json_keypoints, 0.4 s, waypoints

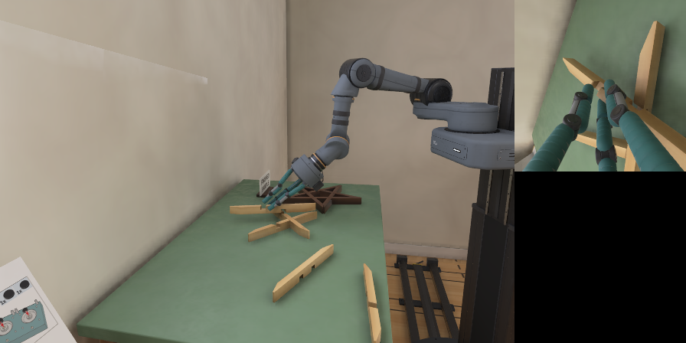R 690 -66 58, 76 0 -65, -33 -86 -38, 19. Base. Camera 768 1199 486, -3 -97 -24, -100 4 -3
{"arm": {"points": [598.8, -66.1, 136.1, 696.7, -49.1, 65.9, 683.9, -83.1, 50.8]}, "base": [0.0, 0.0, 0.000]}

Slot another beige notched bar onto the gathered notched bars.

{"arm": {"points": [598.6, -64.0, 127.5, 693.3, -55.5, 53.7, 686.8, -72.8, 46.0]}, "base": [0.0, 0.2, 0.000]}
